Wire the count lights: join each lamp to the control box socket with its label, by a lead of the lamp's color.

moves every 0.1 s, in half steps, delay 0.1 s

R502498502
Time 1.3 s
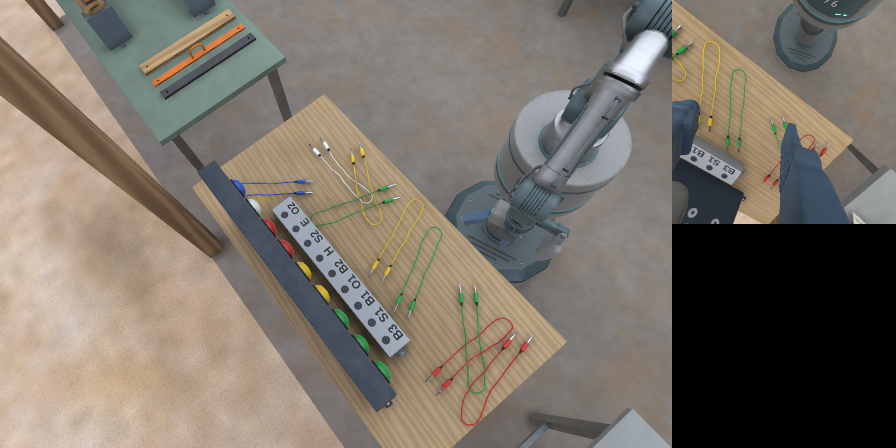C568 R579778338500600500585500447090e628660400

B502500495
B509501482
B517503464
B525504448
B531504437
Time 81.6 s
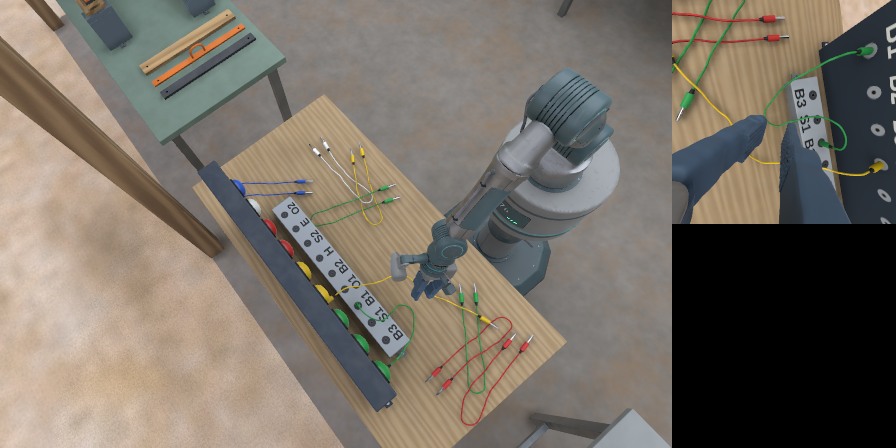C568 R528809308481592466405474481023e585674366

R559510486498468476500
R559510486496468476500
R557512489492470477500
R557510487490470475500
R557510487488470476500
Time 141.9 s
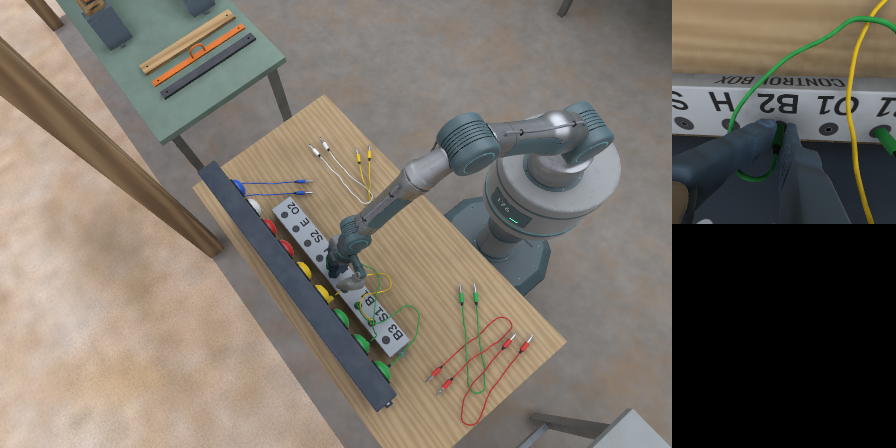C568 R464834332469593479539493408011e547709370

R504540501503500493500
hold
hold
hold
R504520499501500496500
R504504499500500498500
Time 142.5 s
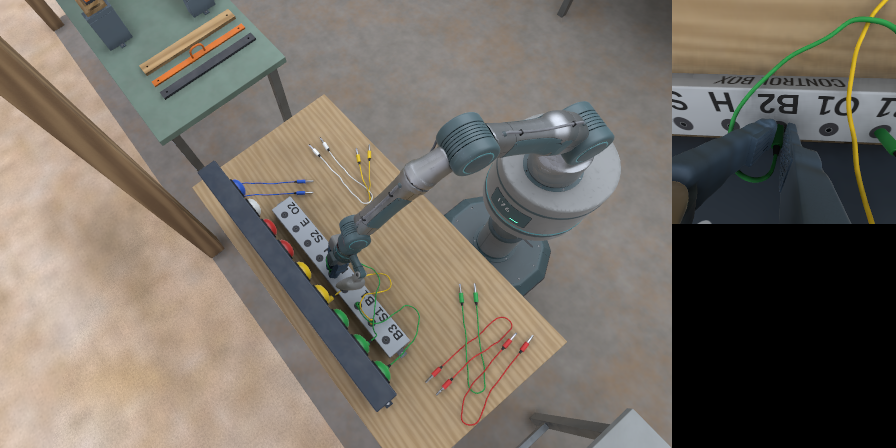C568 R464834332469593480539494408011e547709370

R504498499500500500500
R504494499
R504492499
hold
hold
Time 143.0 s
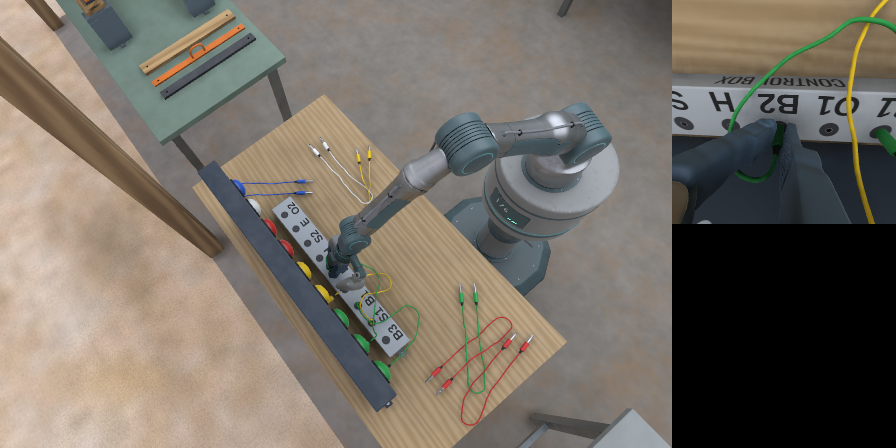C568 R464834332469593481539494408011e548708370

hold
R504492499500500500512
hold
hold
hold
R502498502
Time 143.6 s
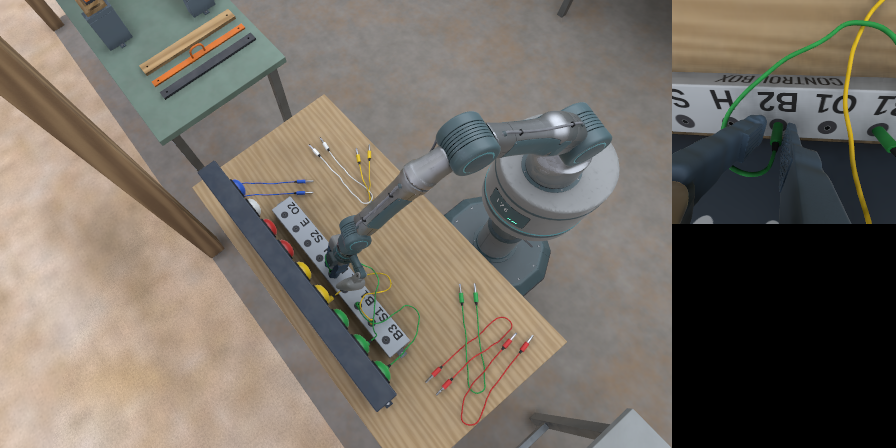C568 R464833331469593481539494408023e548707370

R506488501
R512474502
R519452507
R525434514502498498500
R531424529511492494500
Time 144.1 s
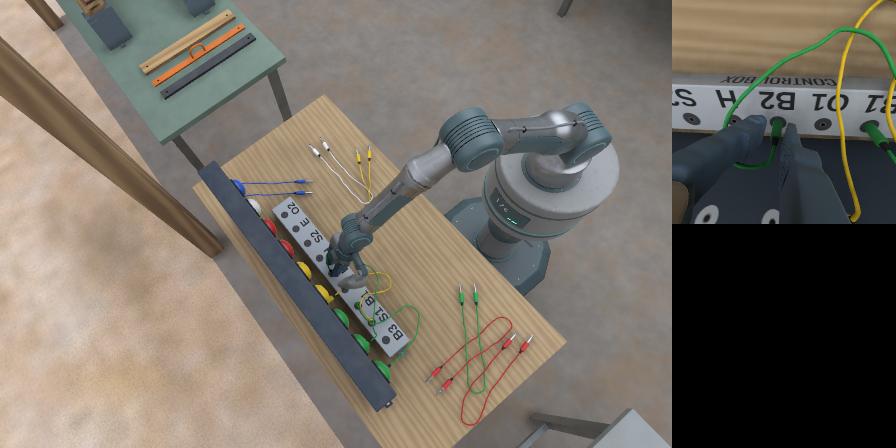C568 R466827332469593481539494408023e553700372

R534424545520486489500
R532442560526482486500
R526462569528480485500
R523482575530480483500
R521488578532480483500
